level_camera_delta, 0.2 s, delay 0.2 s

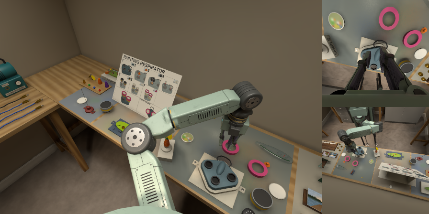R 268 577 414, 0 100 0, 95 0 -32, 23. Base. Camera 1568, 0 68 74, 100 -1 0

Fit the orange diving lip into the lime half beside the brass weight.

R531501532500511500500
